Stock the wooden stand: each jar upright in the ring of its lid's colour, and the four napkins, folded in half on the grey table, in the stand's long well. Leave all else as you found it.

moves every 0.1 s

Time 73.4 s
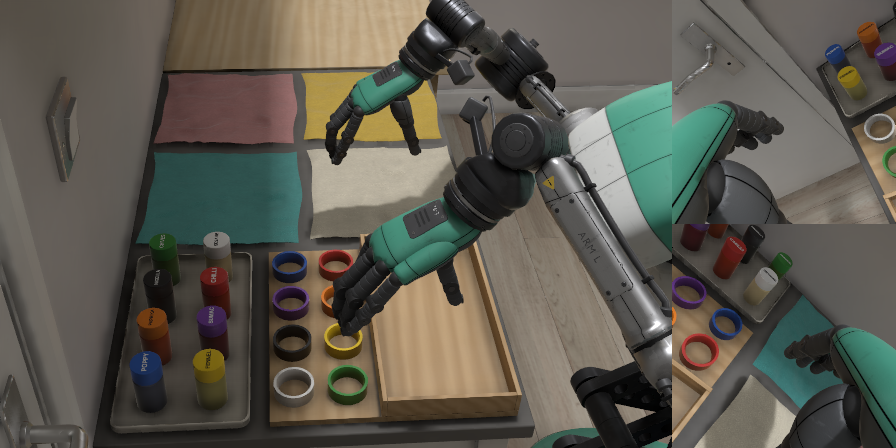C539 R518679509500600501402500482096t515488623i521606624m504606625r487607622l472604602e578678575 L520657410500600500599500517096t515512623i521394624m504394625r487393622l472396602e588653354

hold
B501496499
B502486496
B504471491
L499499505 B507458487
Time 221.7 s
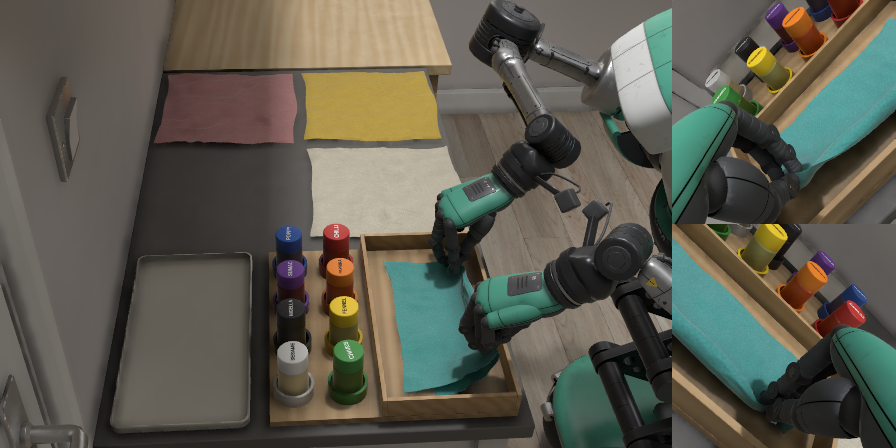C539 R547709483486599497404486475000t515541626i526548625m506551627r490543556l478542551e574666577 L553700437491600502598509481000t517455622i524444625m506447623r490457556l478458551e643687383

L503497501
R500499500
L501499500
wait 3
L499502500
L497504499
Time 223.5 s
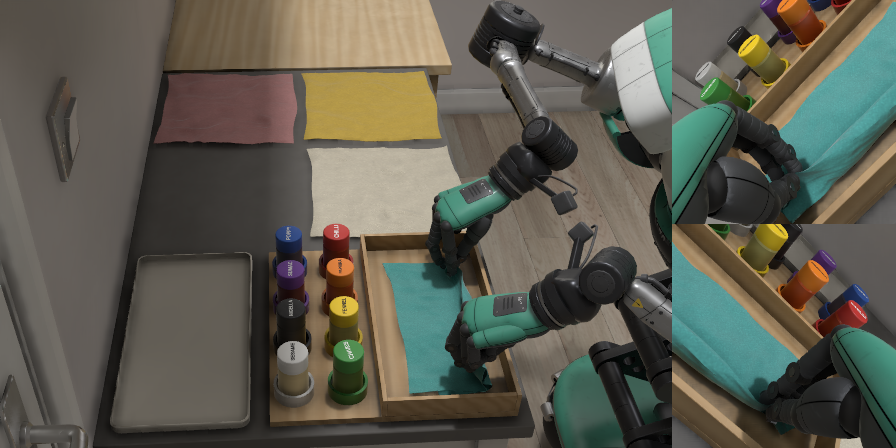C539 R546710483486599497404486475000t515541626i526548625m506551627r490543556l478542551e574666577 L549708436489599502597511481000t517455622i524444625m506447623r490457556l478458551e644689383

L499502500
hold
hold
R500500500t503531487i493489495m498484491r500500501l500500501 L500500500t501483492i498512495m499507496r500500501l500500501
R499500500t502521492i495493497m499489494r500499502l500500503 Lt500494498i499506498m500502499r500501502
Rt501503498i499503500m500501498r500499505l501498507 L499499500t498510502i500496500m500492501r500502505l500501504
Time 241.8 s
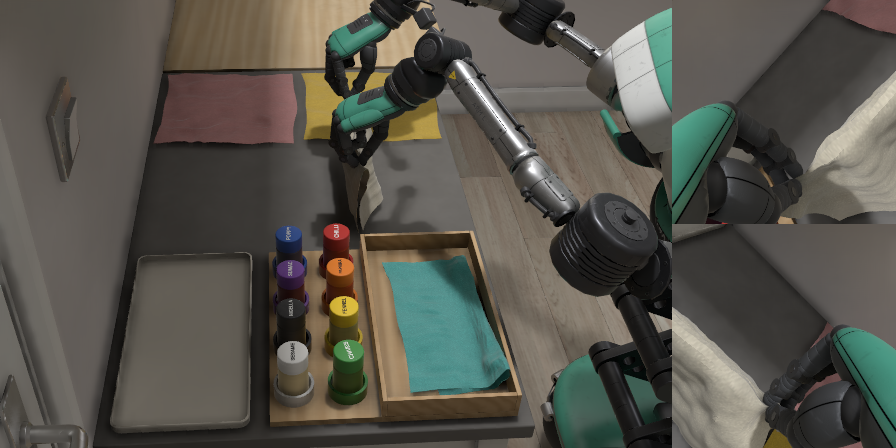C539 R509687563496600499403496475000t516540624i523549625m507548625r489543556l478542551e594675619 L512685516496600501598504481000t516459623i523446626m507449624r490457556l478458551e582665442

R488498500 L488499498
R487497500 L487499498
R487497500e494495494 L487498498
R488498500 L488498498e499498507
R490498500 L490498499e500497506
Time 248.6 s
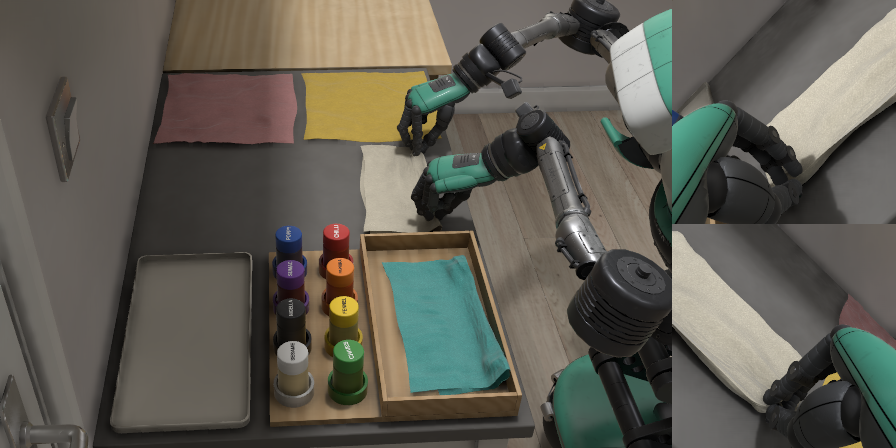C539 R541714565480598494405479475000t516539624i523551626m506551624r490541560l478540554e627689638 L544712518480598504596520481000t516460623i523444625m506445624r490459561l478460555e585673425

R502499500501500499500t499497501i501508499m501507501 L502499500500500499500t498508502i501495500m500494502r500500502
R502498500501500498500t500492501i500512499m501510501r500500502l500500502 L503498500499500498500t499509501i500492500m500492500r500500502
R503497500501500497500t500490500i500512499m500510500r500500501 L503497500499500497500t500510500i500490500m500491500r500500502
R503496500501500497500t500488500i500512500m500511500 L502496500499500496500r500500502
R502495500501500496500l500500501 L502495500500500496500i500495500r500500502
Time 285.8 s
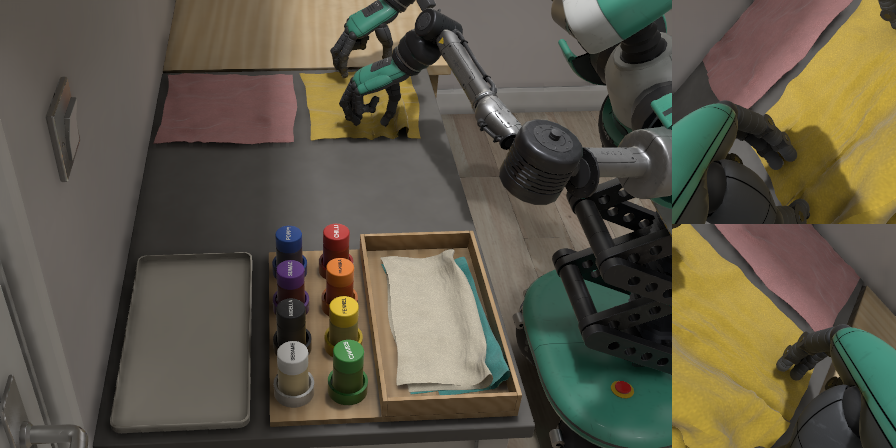C539 R518712632498600500403498475069t516504624i524588626m506588625r490540566l478539559e600683699 L521710586498600500598502481033t515476624i524429625m506428625r490460565l479461559e577677501

L501499500t500499500l501500500
Lt500496500i500503500m500503500r500500501
R499500500 L501500500t499501501i500501500m500501500
R499501500 L502501500t500495499i500503499m500503499l500500499
Lt499504501i500499501m500499501l499500500
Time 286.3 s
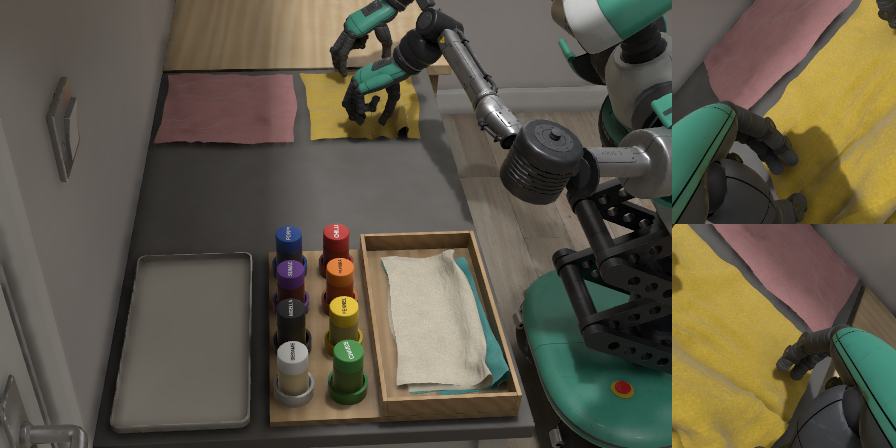C539 R518712632498600500403498475069t516504624i524588626m506588625r490540566l478539559e600683699 L521710586498600500598502481023t515471624i523434625m506433625r490460566l479461559e577677501

R500502500 L501502500i500499500
R500502500 L501502500t500504501l500500501
R500503500 L501503500i500499500
R500504500 L501504500l501500500
R500505500 L500505500
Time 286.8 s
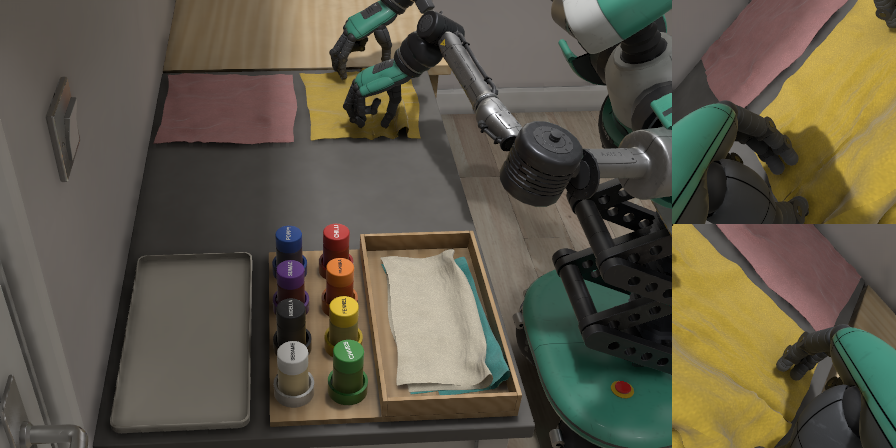C539 R518713632498600500403498475069t516504624i524588626m506588625r490540566l478539559e600683699 L522712586498600500598502481027t515474625i524432625m506432626r490460566l478461560e577678501

R500506500 L500506500
R500506500 L500506500
R500505500 L501505500
R501504500 L501504500
R501504500 L500504500
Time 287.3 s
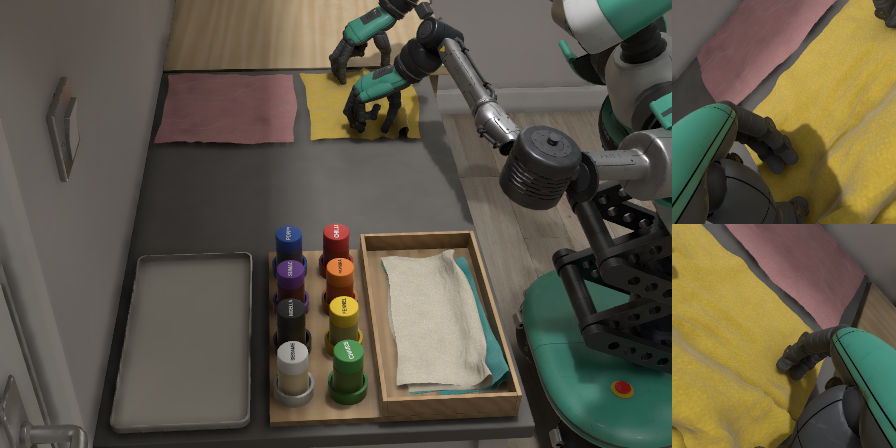C539 R518716632498600500403498475069t516505624i524588626m506588625r490540566l478539559e600684699 L522715586498600500598502481027t515474625i524432626m506432626r490460566l479461560e576679501

Rt499501501 L500503500
R500504500
L499504500
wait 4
Rt500499500
hold
Lt500501500
hold
hold
hold
Rt500499499
hold
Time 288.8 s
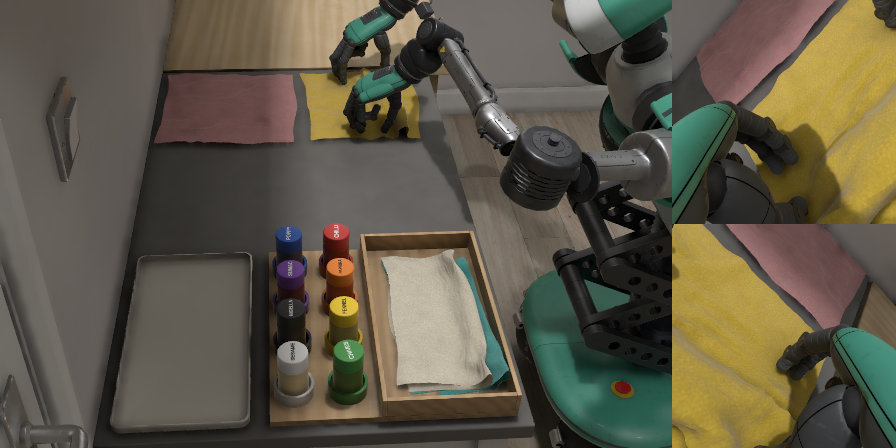C539 R518716632499600500403499475068t515506624i524588626m506588625r490540566l478539559e600684699 L522715586498600500598502481027t515474624i524432625m506432626r490460566l479461560e576680501

hold
Rt500499500 Lm500500499
Rt500497500i500502500m500502500
R499501501t500494501i500504500m500504500
R499497501
R499493500t500494500 Lm500500501
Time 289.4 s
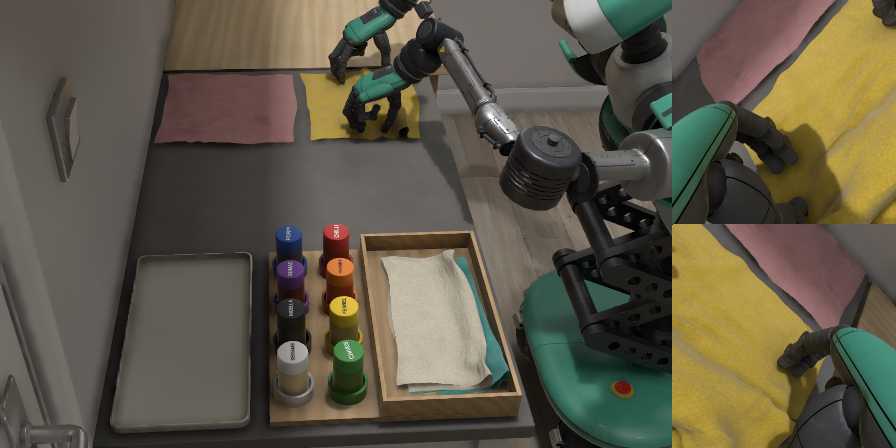C539 R518715632499600500403499475077t515500625i524592626m506592625r490540566l478539559e600684699 L522715586499600500598502481027t515475624i524432625m506432625r490460566l479461560e576680501

R500491500t500499500
R500491500t500501500
R500492500t500503500i500498500m500497500
R499494500t500508500i500492500m500491500
R499497500t500512500i500489500m500488500
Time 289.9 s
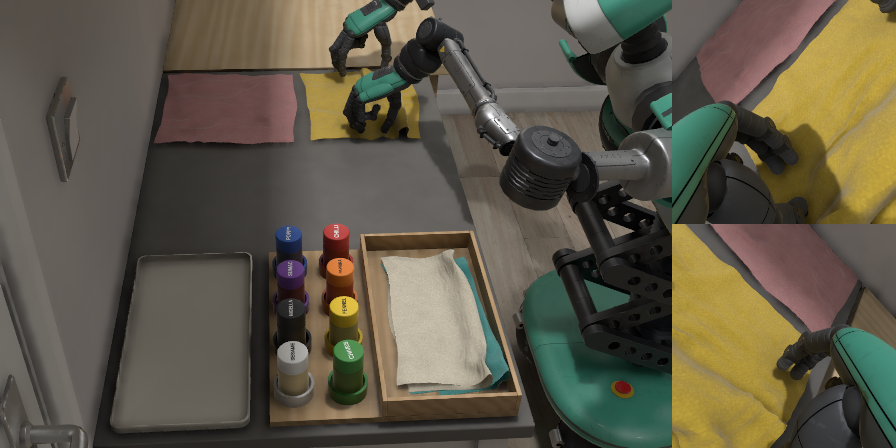C539 R518711632498600500403498475068t515504624i524587626m506587625r490540566l478539559e600683699 L522715586498600500598502481027t515475624i524432625m506432626r490460566l479461560e576680501

R500499500t500512500i500489500m500488500 Lt500500501
Rt500511500i500489500m500488500
R500500500t500510500i500488500m500488500
Rt500510500i500490500m500495500 Lt501500500
Rt500509500m500495500
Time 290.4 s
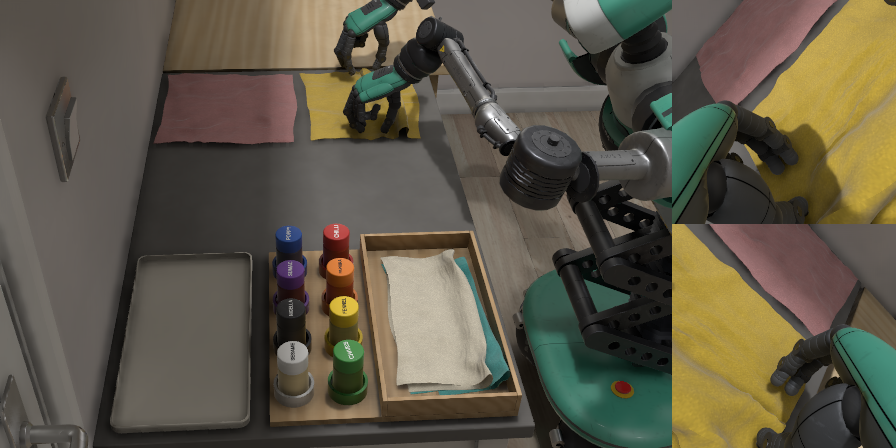C539 R518711632498600500403498475035t515521625i524570626m506571625r490540566l478539559e600683699 L522715586499600500598502481027t515474625i524432625m506432626r490460566l479461560e576679501

Rt500502499i500497499r500500499
Rt501510497i499493498m500491498r500500498l501500499
Rt500499500i500499500m500499500r500501500l501500501
Rt500508499i500497500m500497499r500500499l501500499
Rt499497501i501503501m500503501r500500501l500500501
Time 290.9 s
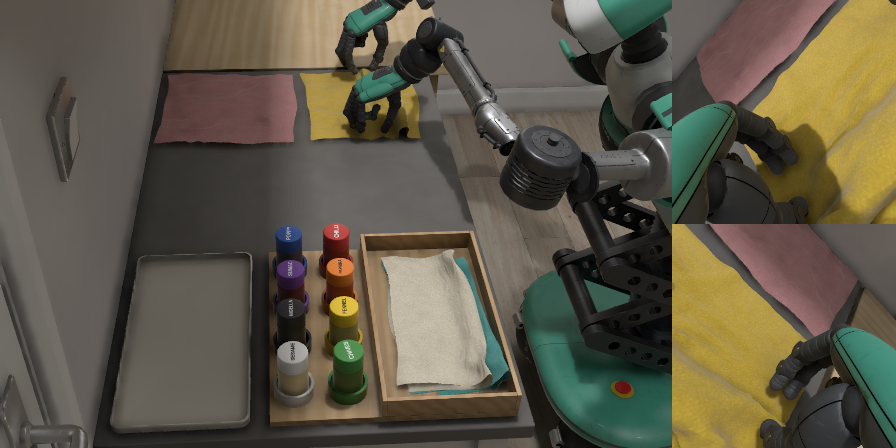C539 R518711632498600500403498475025t515526624i523566625m506566625r490540566l479539559e600683699 L522715586499600500598502481027t515474625i524432625m506432626r490460566l479461560e576680501

Rt500499501
hold
Ri500501500
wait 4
R499501500
hold
hold
Lt501499500
hold
hold
R500503499
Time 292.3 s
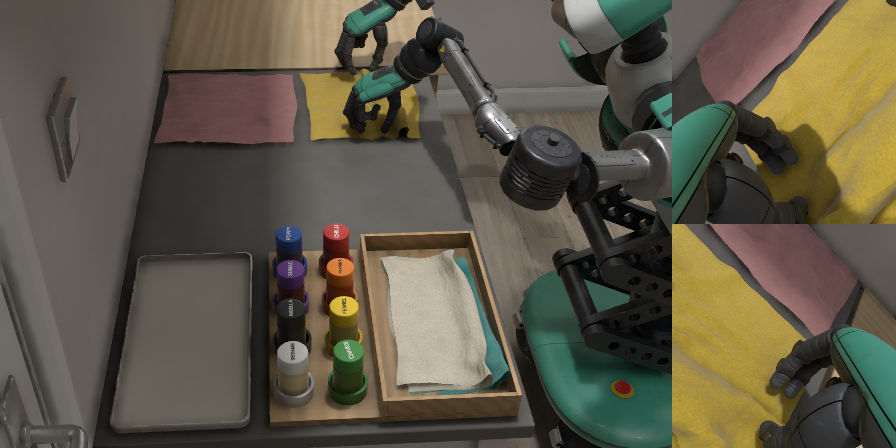C539 R518711632498600500403498475028t515525624i524568625m506568625r490540566l479539560e599683699 L522715586499600500598501481027t515474624i524432625m506432626r490460566l479461560e576680501

R500506499499500501500
R500508500
R500508501500500500500
R500508500e502497501 L500504500500500501500
R500507500e502498501
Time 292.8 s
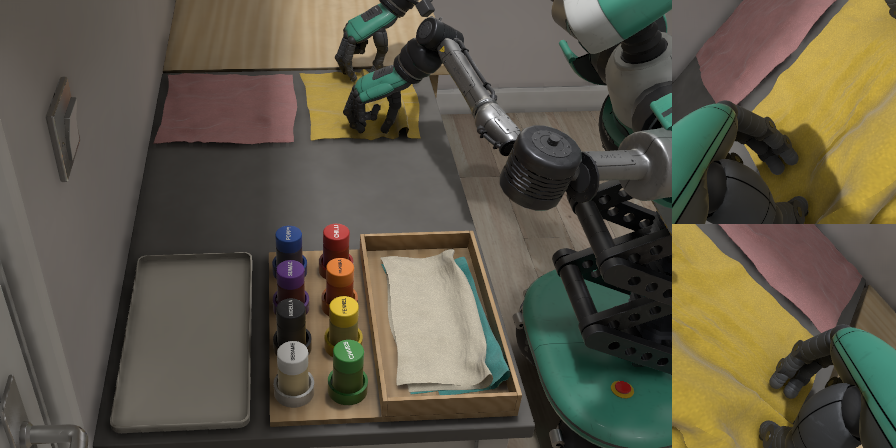C539 R518715632498600499403498475028t515525624i524568625m506568625r490540566l479539560e600684699 L522715586498600500598502481027t515474624i524432625m506432626r490460566l479461560e576680501

R500505500
R499505500 L500504500500500501500
R499505500
R499506500 Lt501500500
L499504500
Rt500502500i500499500m500499500 Lt501500500m500501500
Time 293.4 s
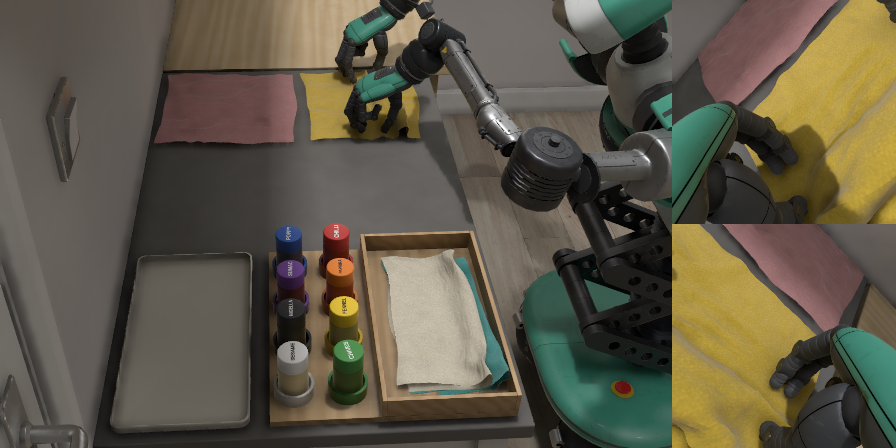C539 R518716632498600499403497475028t515525624i524568625m506568625r490540566l479539560e601684700 L522715586497600501598503481026t515474624i524432625m506432626r490460566l479461560e576680501

Rt500505499m500498499 Lt501495499i500503499m500503499
R500506500500500501500t501510498i499496499m500496499r500500497l500500498 L499504500500500501500t501489498i500506499m500506498r500500498l500500498
Rt502519495i499492498m500492497 Lt502480494i499510497m500509496r500500497e501498498
Rt503528490i498487496m499488495r500500497l501500497 L499504500500500501500t503472490i498512496m499511495l501500497
R497505500499500501500t503527490r500500497 L498502500500500501500i499510497m499510497r500500497
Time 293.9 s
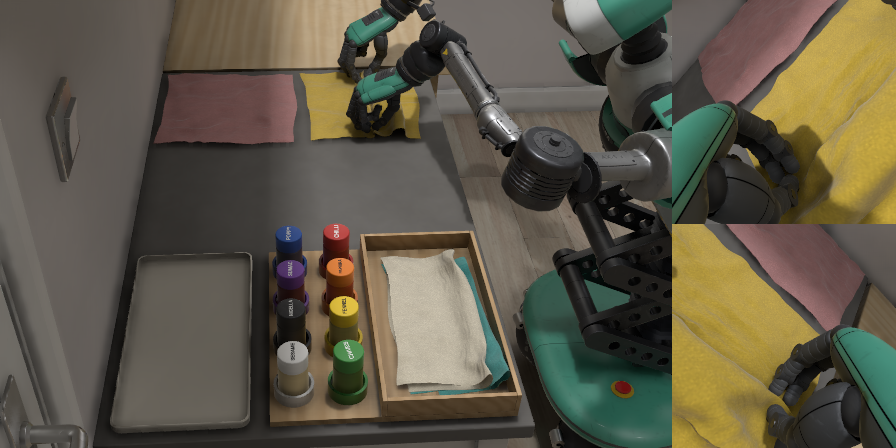C539 R518716632497600499403497475006t516539621i523560623m506559622r490540563l479539557e601684700 L522715586496600501598504481000t516456619i523441623m506442622r490460563l479461557e577679500

R498503500499500502500t502517494i499493498m500493498r500500497l501501498 L499500500500500501500t501489495r500500497l501499497
Rt501509497r500500497l500500498 L501500500t500497500m500503500
Rt500507498m500496500r500500497l500500498 Lt500500502i499504500m500501501r500500497l500500498
Rt500504499i500496500m500497500l500500498 Lt500504503i499502500m501499501l500500498
Rt500500501i500498501m500499501r500501497l500501498 Lt500506504i500501501m501498502r500499497l500500498
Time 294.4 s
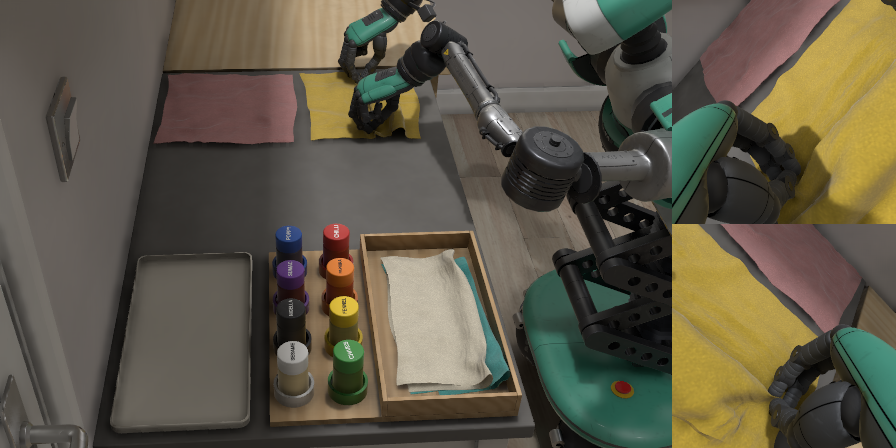C539 R518716632495600498403495475000t516544620i523557623m506556622r490540559l479540554e602684700 L522715586495600501598505481000t516452619i523444624m506446622r490460559l479460554e577679500

Rt500498502i500499501m500501501l500501498 Lt499506504l500499498
Rt499497502i500500501m500501501l500501498 Lt499507503i500500501m500498502
Rt499496502m500501501r499502499 Lt499506502r500498500l500499500
Rt499496502i501501501r499501501l500500501 Li500499501r500499501l500500501
Rt499497501r500500502l501499502 L500502500500500500500r500500502
Rt500505498i500497499m500496499r500500503 L500500500t500505502i501497501m500498501l501501502
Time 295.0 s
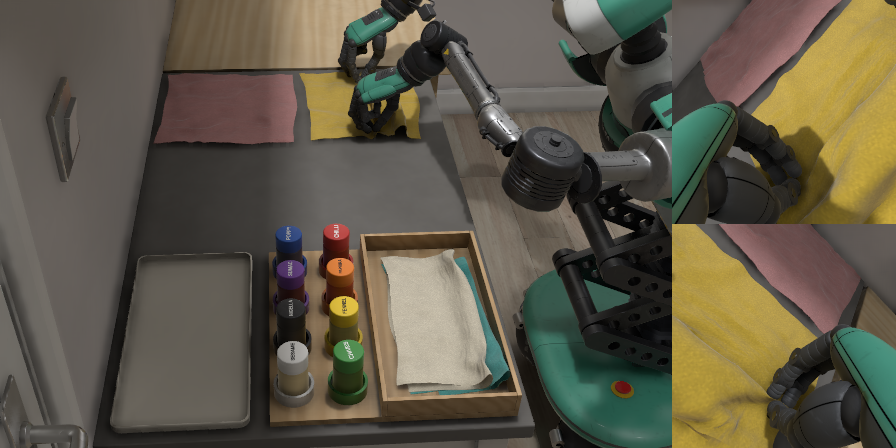C539 R518716632495600498403494475000t516543622i523556624m506557624r490542558l478541553e602684700 L522715586495600501598505481000t515459622i523445624m506444624r490458558l478459553e577679500

Rt501514494i499492497m500491496r500500501 L500497500500500501500t500506502i501496501m500497501r500500504l501502503
Rt502520491i498489496m499489495r500501499l500501499 L499494500500500502500t500513502i501490501m500491501r500501504l501501506
R501503500r500501498 L498492500500500502500t500513500i500490500m500490500l500501505
Rr500501498l500501498 L498493500501500503500t500509500r500500502l500500503
Rt502519491i498488496m500490496r500501498 L498495500501500503500m500496500r500500502
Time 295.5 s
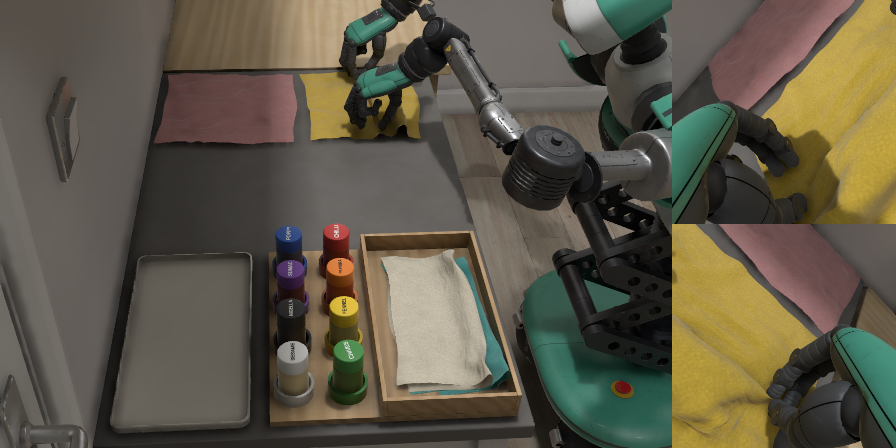C539 R518716632495600498403494475000t516544622i523556624m505554623r490542558l478541552e602684700 L521712586491600502598509481024t515473624i524434625m506434625r490459563l479461559e577678499

Rt502520490i498488495 L498497500
Rm500490495l500501499 L499498500500500501500t500501500r500500502
Rt502521490i498487495m499490495 Lr500500502
hold
L500502499
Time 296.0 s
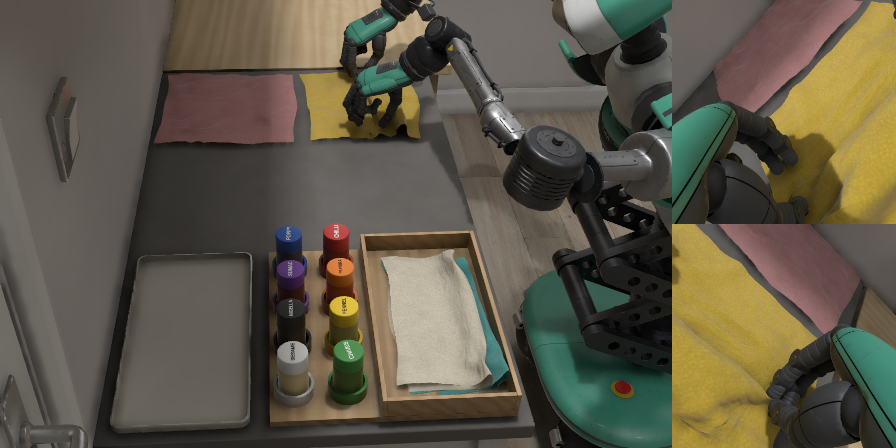C539 R518716632495600498403494475000t516544622i523556625m506553624r490543556l478542551e602684700 L521711586489599502598511481027t515474624i523433625m506433625r490459566l479461559e577678499

R501502500 L500505499
R501501500 L500506500
R501499500 L500506500
R501497500 L500506500
R500496501 L500505500
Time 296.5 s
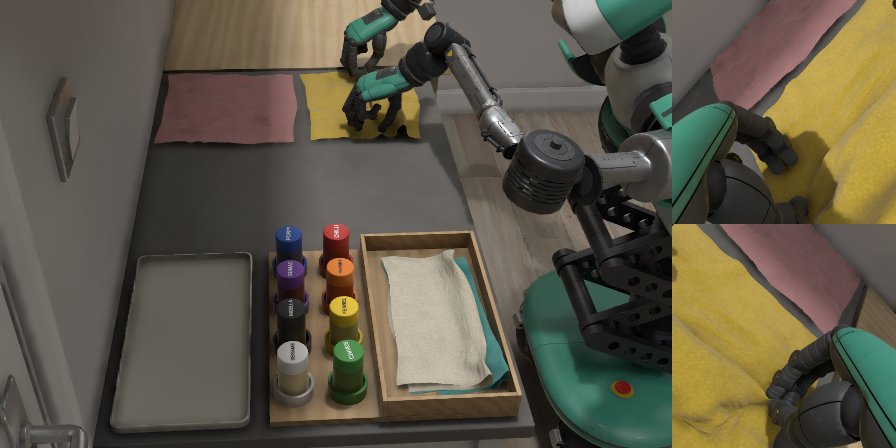C539 R518716632495600498403495475000t516544622i523555625m506553624r490543556l478542551e602684700 L521714586489599502598511481027t515474624i523433625m506433625r490459566l479461559e577680499

R500496501 L500504500
R500496500 L500505500
R500497500
R499498500
R499498500 L498505500t500501501
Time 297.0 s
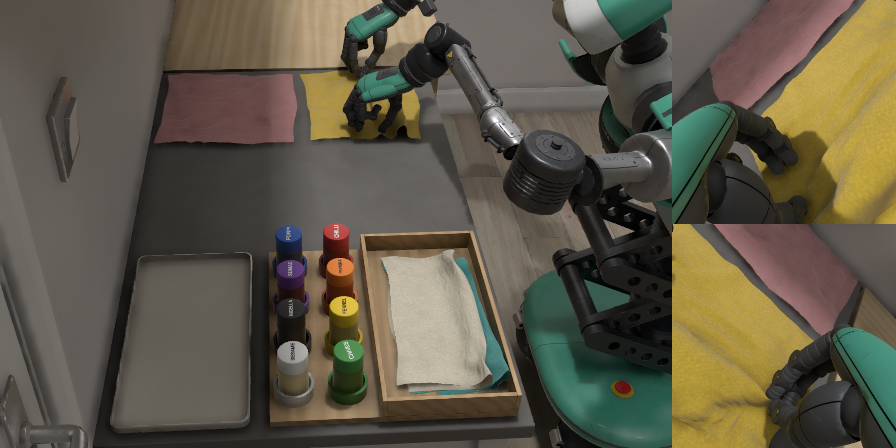C539 R518714632495600498403495475000t516544622i523555625m506553624r490543556l478542551e601684700 L521714586489599502598511481026t515474624i523433625m506433625r490459566l479461559e577680499

L497505500
L496505500
L495506499
L494506499
L494507499t500497500
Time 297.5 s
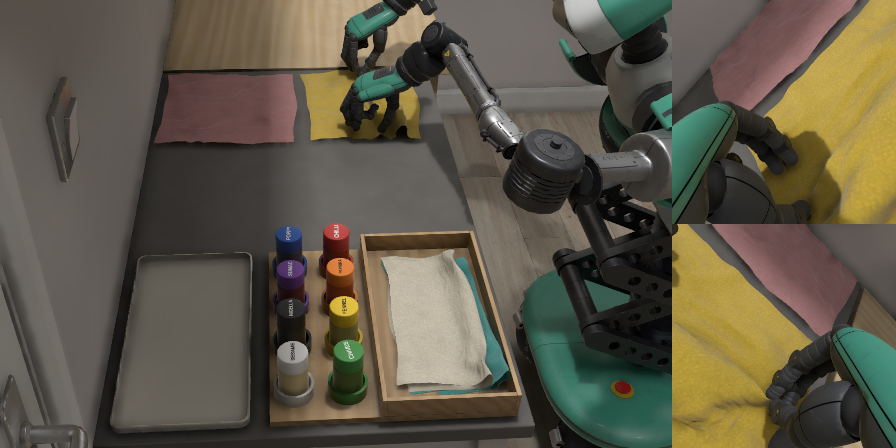C539 R518713632495600498403495475000t516544622i523555625m506553624r490543556l478542551e601684700 L519714586490599502598510481031t516478625i523433625m506433625r490459566l479461559e577680499

L494507499t499495499
L494507499t499493499
Lt499491499
L496507499t498488498
Lt498486498
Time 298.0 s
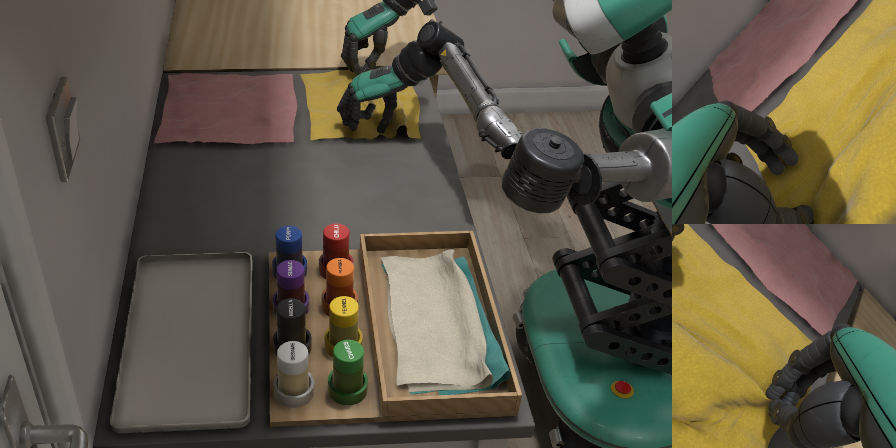C539 R518713632495600498403495475000t516544622i523555625m506553624r490543556l478542551e601684700 L518714586490600502598510481034t516482625i523433625m506433625r490459566l479461559e577680500

Lt498485497
Lt498485497
Lt498486497
Lt499489498
R499500500
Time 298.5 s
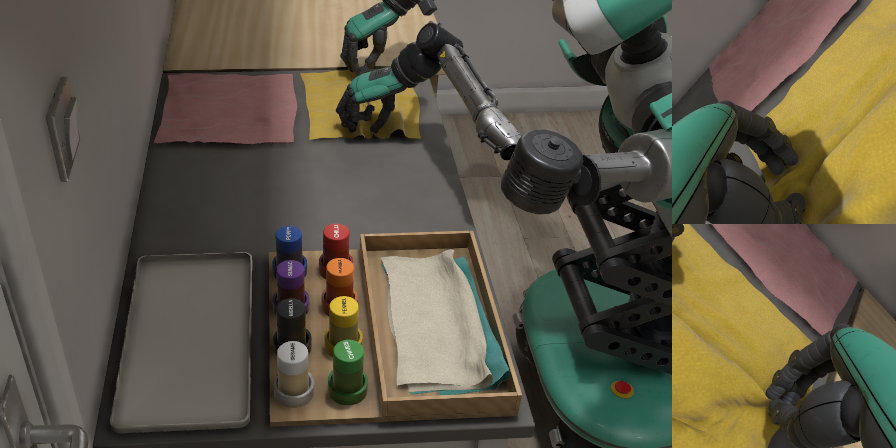C539 R518713632495600498403495475000t516544622i523555625m506553624r490543556l478542551e601684700 L518714586490599502598510481023t514470623i523433625m506433625r490459566l479461559e577680500

hold
Lt500496500
R499501500 Lt500498500
Lt501499500
L498503500t501501500
L499500500500500499500t501502501
L499496500500500498500t501507501i500496500m500495500e500494503
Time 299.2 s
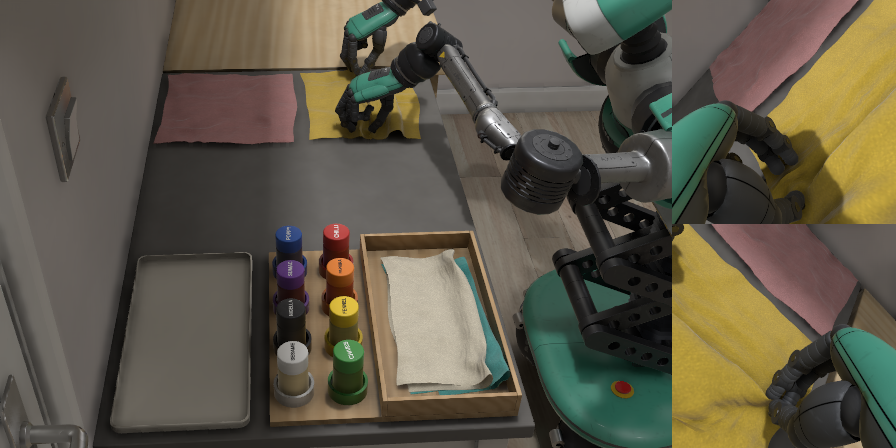C539 R518714632495600498403495475000t516544622i523555625m506553624r490543556l478542551e601684700 L517714586490600502598510481022t515469623i523433625m506433625r490459566l479461559e577680500

L499493500499500498500t501510501i500494500m500494500
L500491501499500498500i500496500m500496500
L500493503500500498500t500510500i500493500m500493500
R500500500 L499495503500500498500t500508500i500493500m500493500
L500498502499500497500
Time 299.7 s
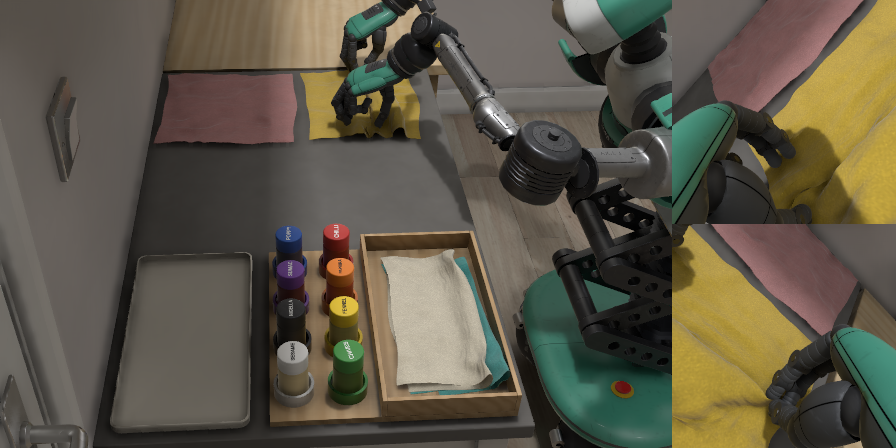C539 R518713632495600498403495475000t516544622i523555625m506553624r490543556l478542551e601683700 L517711587495600501598506481044t515483624i524424625m506423625r490459566l479461559e576678502

L500499501t500503500
L500499500500500499500
hold
L500501499
L500503500
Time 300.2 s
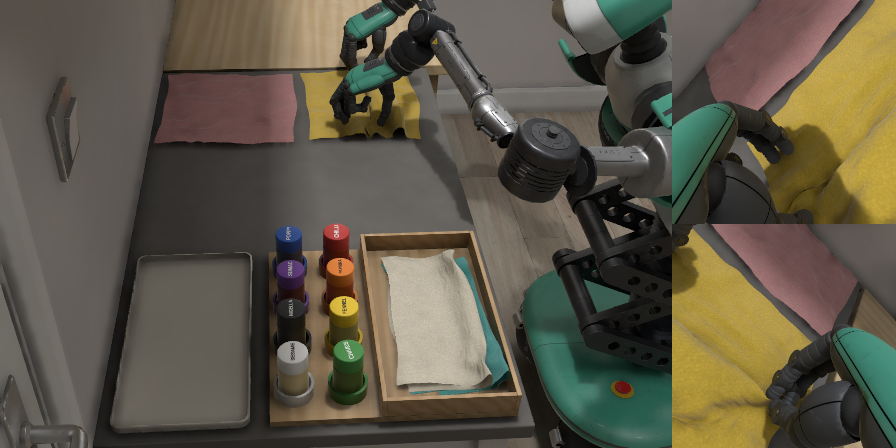C539 R518713632495600498403495475000t516544622i523555625m506553624r490543556l478542551e601683700 L517711587497600501598503481050t515485624i524421625m506420625r490459566l479461559e576678503

L501505500
L501506500
L500506500
L500506500
L500506500
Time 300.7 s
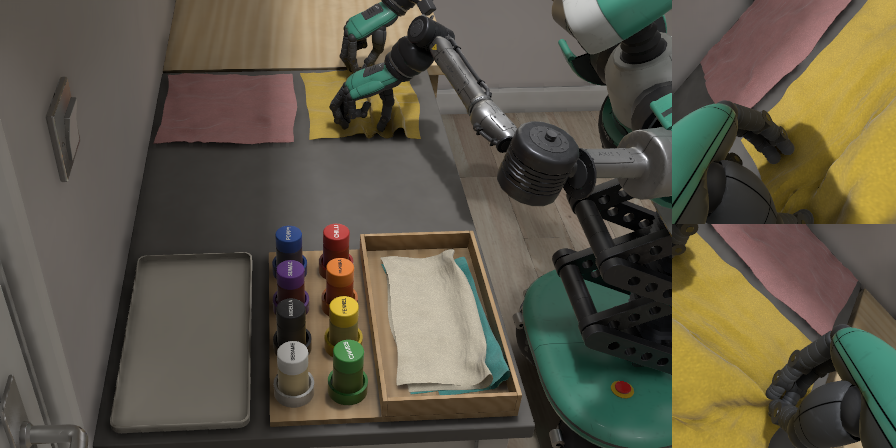C539 R518713632495600498403495475000t516544622i523555625m506553624r490543556l478542551e601683700 L517714587497600501598503481050t515485624i524421625m506420625r490459566l479461559e576679503

L500505499
L500504499
hold
L500504500t499501500
Lt499497500i500501500m500501500
L499504500t500491499i500504500m500504499r500500498l500500499
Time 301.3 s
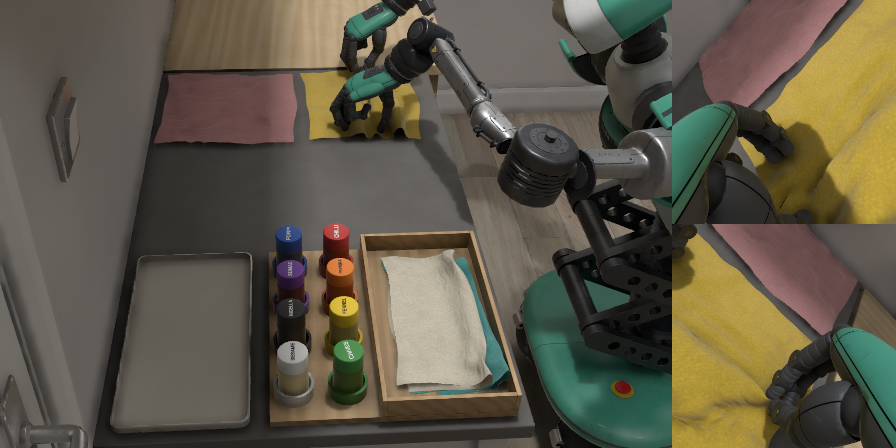C539 R518713632495600498403495475000t516544622i523555625m506553624r490543556l478542551e601683700 L517715587497600501598503481049t515485624i524421625m506421625r490459566l479461559e576679503

L497504500t501483497i500508499m500508498r500500497l500500498
L496504500500500501500t502473494i499512498m500512497l501500497
L495504500t502470493i499512498m500512497r500500497
L496503500i499510498m500510498r499500497l501499497
L498501500500500501500t501491498i499508499m500507499
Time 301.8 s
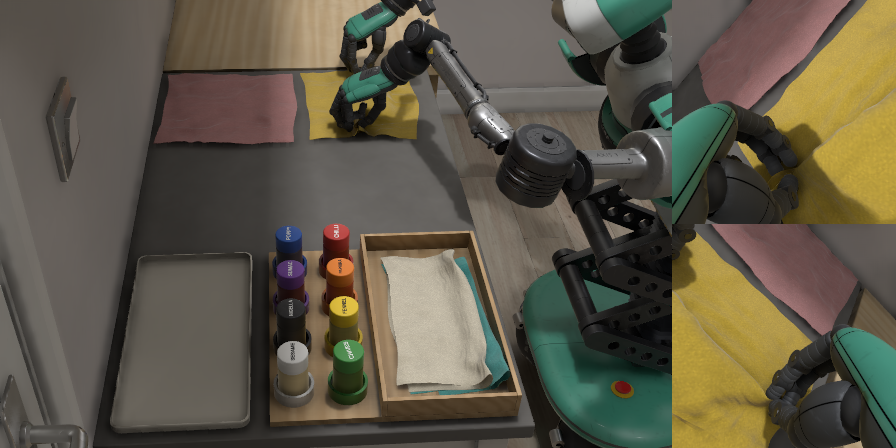C539 R517714632495600498403495475000t516544622i523555625m506553624r490543556l478542551e601684700 L515715587496600501598504481005t517455618i523435623m506437622r490459562l479460555e575680503

L498501500t500502502i500504500m500502501r500500497l500500498
Lt499507504m500500502l500500498
L499501500t499508504i501500501m500498502r500499497l500500498
Lt499507503l500499498
Lt499506502i500498501m500499501
Lt499506502i500498501m500499501r500499500l500499500
